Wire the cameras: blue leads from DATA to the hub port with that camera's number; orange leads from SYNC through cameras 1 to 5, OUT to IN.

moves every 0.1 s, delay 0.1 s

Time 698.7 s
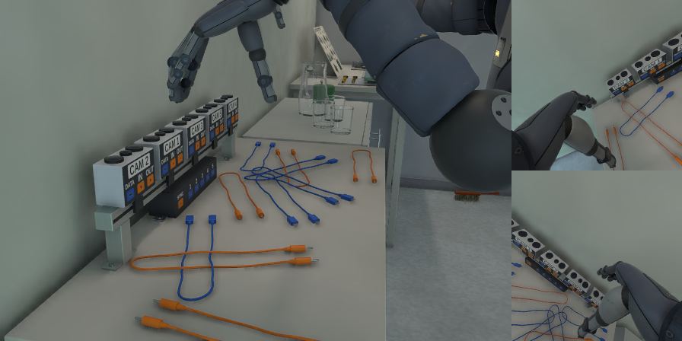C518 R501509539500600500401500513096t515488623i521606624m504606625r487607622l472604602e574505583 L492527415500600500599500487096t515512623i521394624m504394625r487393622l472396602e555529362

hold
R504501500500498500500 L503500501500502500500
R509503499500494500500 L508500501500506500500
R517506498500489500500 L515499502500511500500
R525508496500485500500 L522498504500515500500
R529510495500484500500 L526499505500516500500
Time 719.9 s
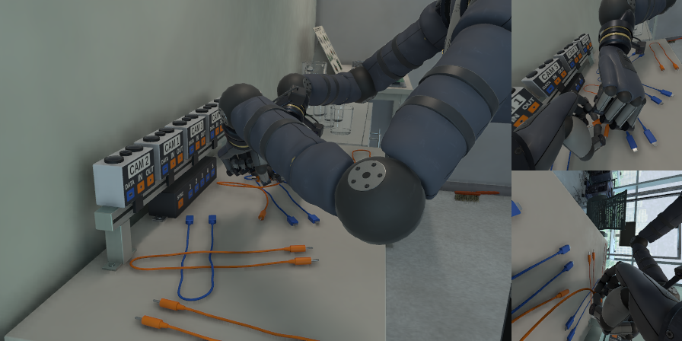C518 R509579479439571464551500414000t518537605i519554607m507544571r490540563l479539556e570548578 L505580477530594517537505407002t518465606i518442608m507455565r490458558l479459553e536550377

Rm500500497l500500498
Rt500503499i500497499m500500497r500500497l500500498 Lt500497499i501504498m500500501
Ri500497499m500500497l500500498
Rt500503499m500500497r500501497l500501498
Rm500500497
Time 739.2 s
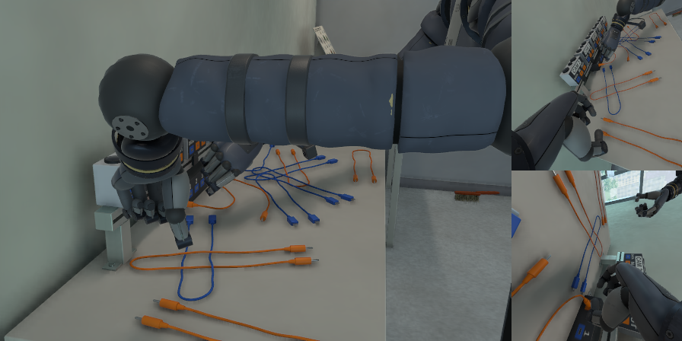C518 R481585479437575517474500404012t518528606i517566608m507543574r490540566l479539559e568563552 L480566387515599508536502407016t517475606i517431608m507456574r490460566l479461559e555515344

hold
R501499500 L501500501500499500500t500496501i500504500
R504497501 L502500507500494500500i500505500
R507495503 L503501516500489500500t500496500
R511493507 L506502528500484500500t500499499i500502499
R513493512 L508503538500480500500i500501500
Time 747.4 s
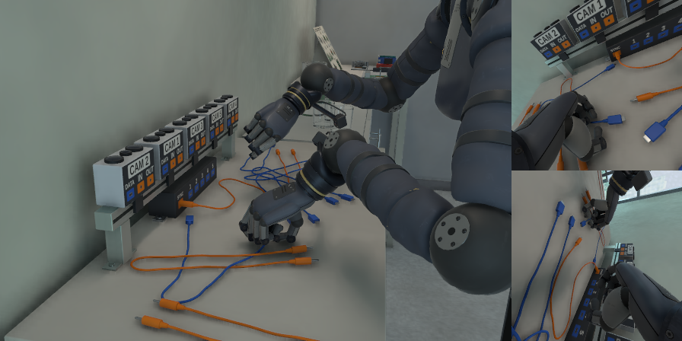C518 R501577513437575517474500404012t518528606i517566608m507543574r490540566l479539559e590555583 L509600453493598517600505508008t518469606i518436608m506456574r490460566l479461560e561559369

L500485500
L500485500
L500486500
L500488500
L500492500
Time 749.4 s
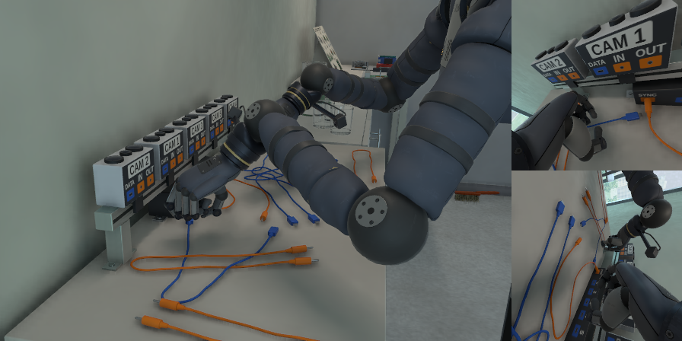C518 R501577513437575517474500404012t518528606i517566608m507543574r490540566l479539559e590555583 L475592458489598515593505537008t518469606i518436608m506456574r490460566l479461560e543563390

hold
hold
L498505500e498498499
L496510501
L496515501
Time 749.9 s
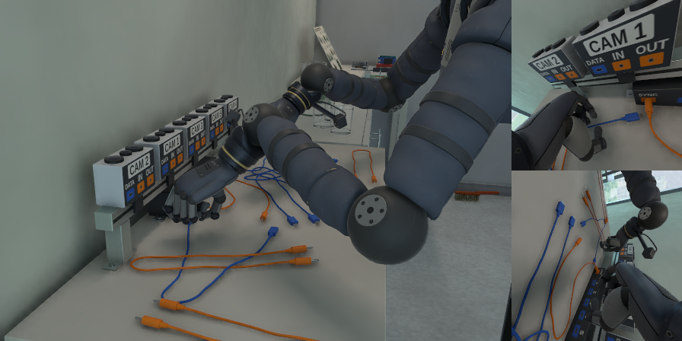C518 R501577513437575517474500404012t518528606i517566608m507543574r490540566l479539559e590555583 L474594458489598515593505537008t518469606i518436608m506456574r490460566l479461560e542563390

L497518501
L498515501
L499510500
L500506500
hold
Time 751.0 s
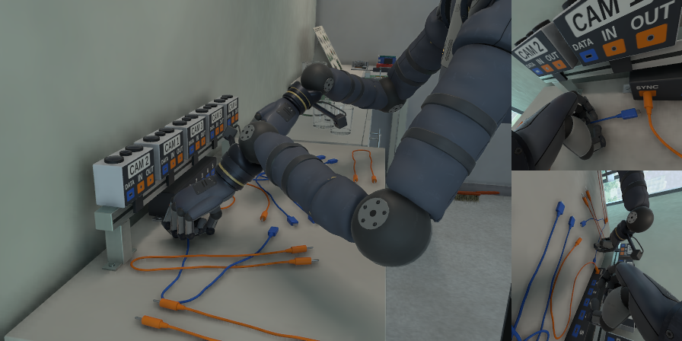C518 R501577513437575517474500404012t518528606i517566608m507543574r490540566l479539559e590555583 L473601458489598515593505537002t518466606i518442608m506456574r490460566l479461560e544564391

Li500505500
Lt500498501i500505500
Lt500497500i501505499
Li501505499
Lt500496500i501504499
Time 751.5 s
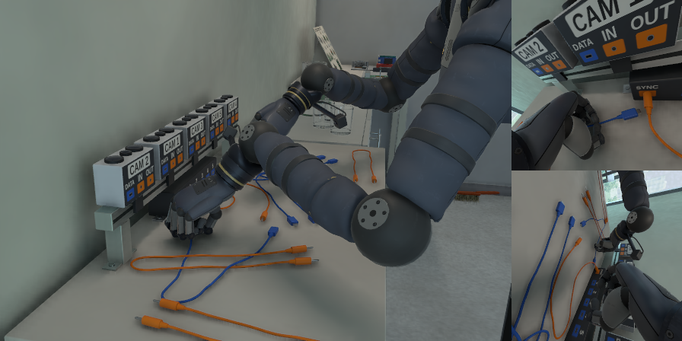C518 R501577513437575517474500404012t518528606i517566608m507543574r490540566l479539559e590555583 L473601458489598515593505537000t518462606i519449608m506456574r490460566l479461560e544564391

hold
Lt500499499i500502498
Lt500496497i501505496m500500497r500499498l500499498
Lt500495497i501506496r500500497l501500497
L503499498499504500500m500500497r500500497l501499497
L508497495499508500500m500500497r500500497l501499497
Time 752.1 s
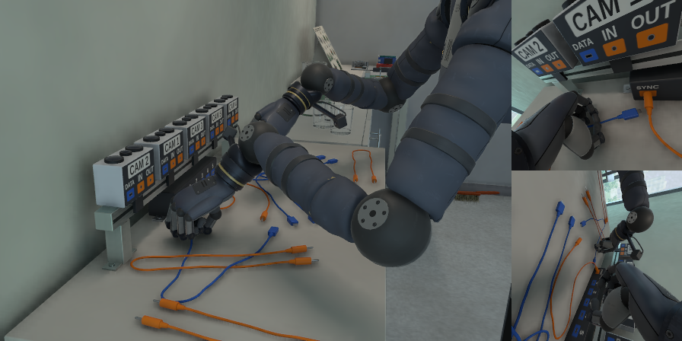C518 R501577513437575517474500404012t518528606i517566608m507543574r490540566l479539559e590555583 L474601458489598514594505535000t519462606i521449608m506456571r490460563l479461557e544564390

L514496491500513500500m500500497r500500497
L519496489501516500500t499496498i499504497m500500497r500500497l500500498
L522497487500516500500t499497499i499503498m500500497r500499498l500500498
L522498487500516500500e510483466
L521500489500516500500l500499500e509481467
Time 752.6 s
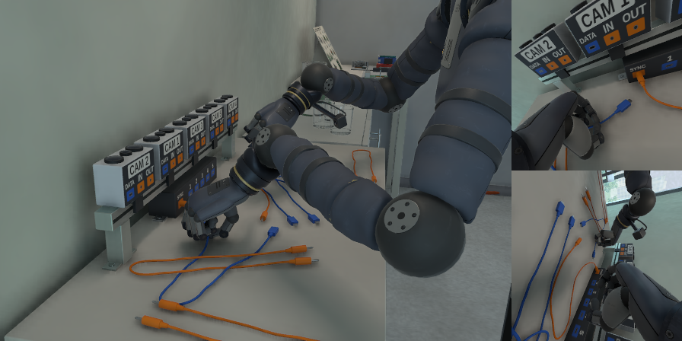C518 R501577513437575517474500404012t518528606i517566608m507543574r490540566l479539559e590555583 L483599452493598517599506508000t518462606i519449608m507456567r490459559l479460553e549558374

L519502490500515500500m500500501r500499501l500500501
L514503492500512499500
L508502495501509499500
L504502498501505500500
hold
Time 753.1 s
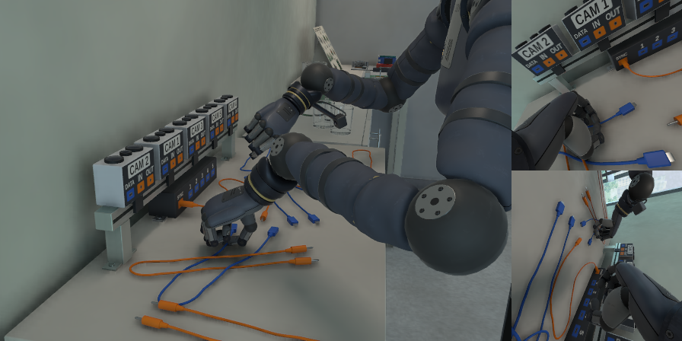C518 R501577513437575518474500404012t518528606i517566608m507543574r490540566l479539559e590555583 L490600449497598518599505489000t518462607i519449608m507456567r490458560l479460554e552551364

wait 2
Lt500498499i501502498m500500501r500501501l500500501
Lt500502499i500496499m500500502r499500502l500500502
Lt500506500i499490500l500500503
Lt499508500i498488500m500500506r500500502l500500502
Lm500500502r500500502l500500502
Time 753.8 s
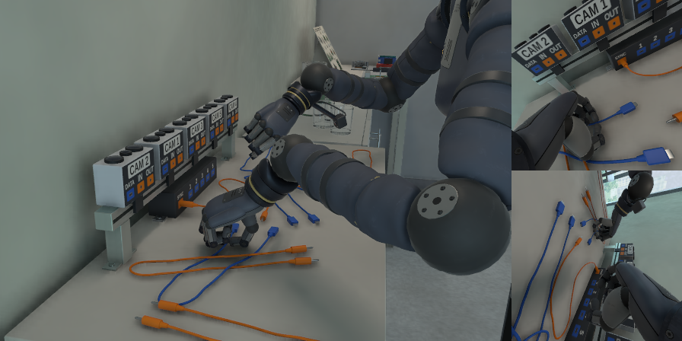C518 R501577513437575517474500404012t518528606i517566608m507543574r490540566l479539559e590555583 L490600449497598518599506489004t518467606i518440608m507456571r490458563l478460557e553551364

Lm500500503r500500502
Lr500500502
Ll501501501
Lr500501501
hold
L500496500r500501501
L500490500
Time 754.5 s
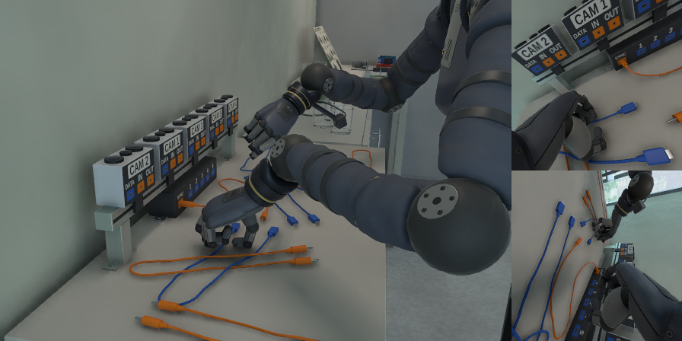C518 R501577513437575517474500404012t518528606i517566608m507543574r490540566l479539559e590555583 L490600449497598518599506489009t517470606i518436608m507456574r490460566l479461559e552551364

L500485500
L500484500
L500486500
L500489500
L500492500
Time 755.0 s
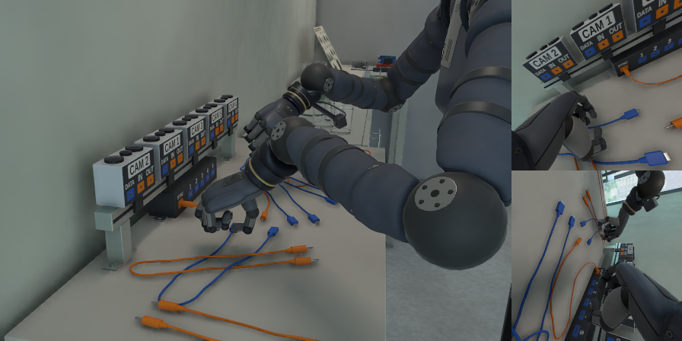C518 R501577513437575517474500404012t518528606i517566608m507543574r490540566l479539559e590555583 L490593449496598518599506489009t517470606i518436608m507456574r490460566l479461559e551549363

hold
hold
hold
Re498495504
Re493485512
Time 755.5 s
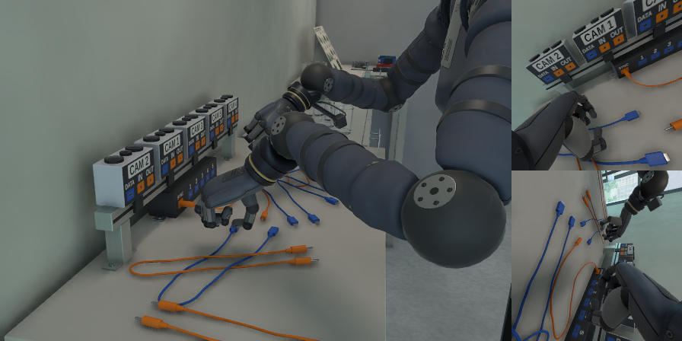C518 R501577513437575517474500404012t518528606i517566608m507543574r490540566l479539559e590554584 L490592449496598518599506489009t517470606i518436608m507456574r490460566l479461559e551549363

Re489476517
Re487473517
R500500500e487473515
Re487473513
Re488474512
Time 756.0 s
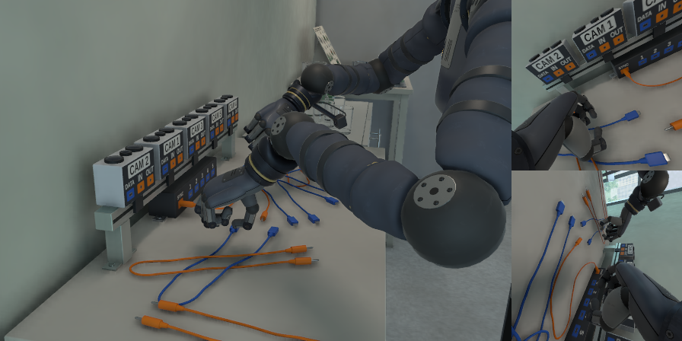C518 R501577513436575518474500404012t518528606i517566608m507543574r490540566l479539559e583541592 L490592449496598518599506489009t517470606i518436608m507456574r490460566l479461559e551549363

Re488474510
Re489476508
hold
hold
hold
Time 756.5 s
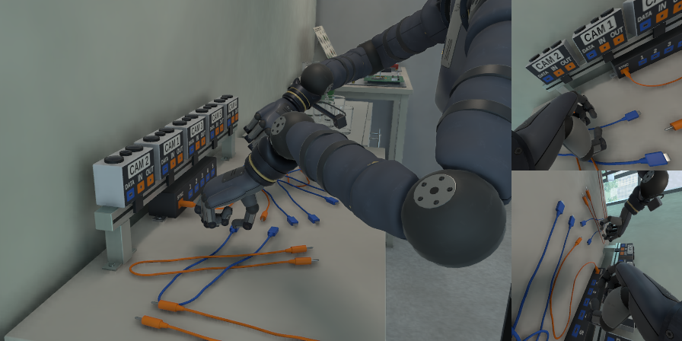C518 R501577513436575517474500404012t518528606i517566608m507543574r490540566l479539559e579532595 L490592449497598518599506489009t517470606i518436608m507456574r490460566l479461559e551549363

hold
R501497496498506496500 L501493498498503500500t500502500i500498500
R501495491496513492500 L501486496496506500500
R499494481494520488500e475512479 L502480490494510501500
R496495474491525485500 L503479484493514501500
R494495470489527484500 L504479480492516501500
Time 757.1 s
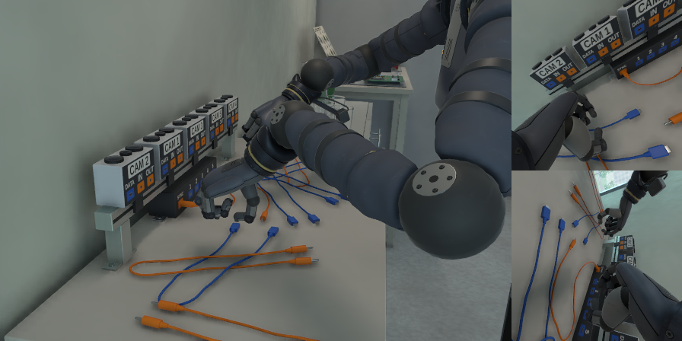C518 R501576508452584524453498412012t518528606i517566608m507543574r490540566l479539559e570537587 L491585446497599512597505477012t517472606i518434608m507456574r490460566l479461559e549541358

R494497469488527485500 L505481479492516502500
R494498469486527487500 L506483479491516502500
R493500470485527489500 L506484478491517503500
R493503470484526490500 L506484478492517503500
R493504470483526492500 L506485477493517504500
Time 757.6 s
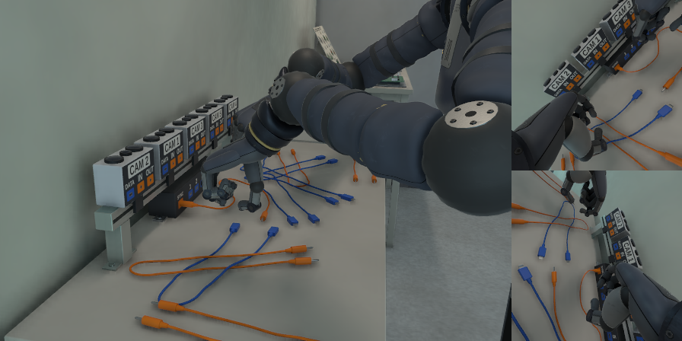C518 R499576491487598516416497446012t518528606i517566608m507543574r490540566l479539559e559548566 L494576434494600497586503448012t517472606i518434608m507456574r490460566l479461559e552524348

R493506470482526494500 L506487477493517505500
R493509470482526496500e501520468 L506487477492517505500
R493513471482525498500 L506488478493517505500
R493516473482525499500 L506488478493517506500
R494522477483523501500 L506490479494517507500
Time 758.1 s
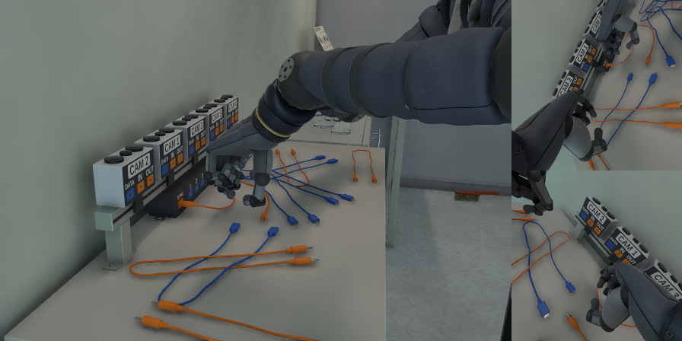C518 R496581474497599486400496492012t518528606i517566608m507543574r490540566l479539559e562559549 L496569421482598487565502424012t517472606i518434608m507456574r490460566l479461559e560504340

R495526481485521502500 L505491481495516507500
R496525489489515502500 L503494487496513505500
R498520495494509502500 L502496493497509504500
R499512500 L500499497498505502500
R500504500499501501500
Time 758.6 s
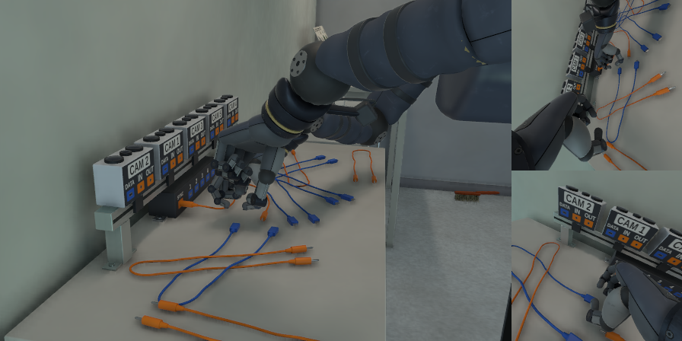C518 R493592467488594468402495521012t518528606i517566608m507543574r490540566l479539559e570567541 L498565414469594485545500411012t517472606i518434608m507456574r490460566l479461559e566492338

L500500500
hold
hold
hold
R499504501
R499510501
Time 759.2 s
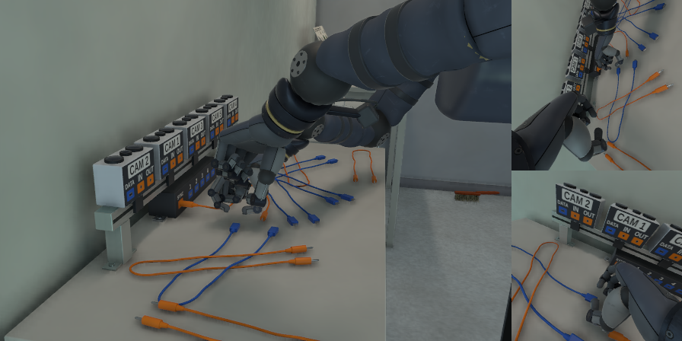C518 R493593467487594468402494521012t518528606i517566608m507543574r490540566l479539559e570568542 L498565414469594485545500411012t517472606i518434608m507456574r490460566l479461559e566492338

R500516501
R501518501e503502502
R501515501
R500510501
R500505500
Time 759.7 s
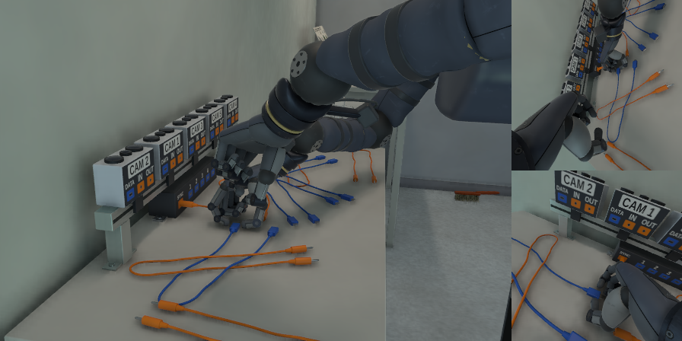C518 R493601467487594467402494521012t518528606i517566608m507543574r490540566l479539559e572569542 L498565414469594485545500411012t517472606i518434608m507456574r490460566l479461559e566492338

hold
hold
Rt500504501i501496500
Ri501495500
Ri501495500
Rt499502501i500495500
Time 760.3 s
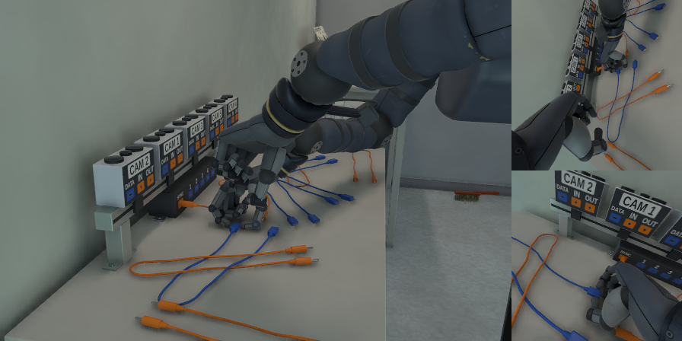C518 R493601467487594467402494521006t518532606i518562608m507543574r490540566l479539559e572569542 L498565414469594485545500411012t517472606i518434608m507456574r490460566l479461559e566492338

Ri500495500
Rt499498500i500499499
Rt500501498i501497497m500500499r500500499l500500499
Rt500504498i501495497m500500497r500500497l500500497
Rt500505498i501495497l501500497
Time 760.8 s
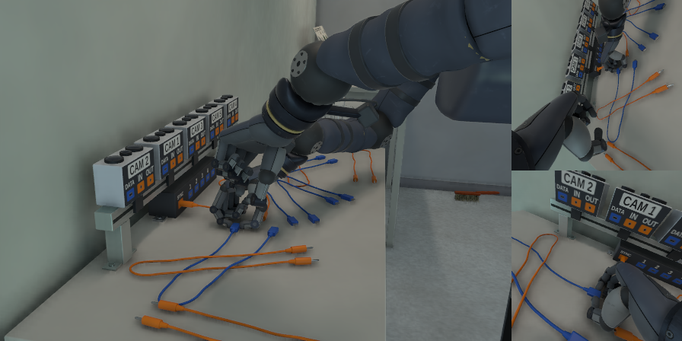C518 R493601467487594467402494521004t518532605i518559607m507543573r490540565l479539559e572569542 L498565414469594485545500411012t517472606i518434608m507456574r490460566l479461559e566492338

Rt500506498i501493497m500500497r500500497
Rm500500497r500500497l501501498
Rm500500497l500500498
Rm500500497r500500497l500500498
R500501501m500500497l500500498 L500500501500501500500
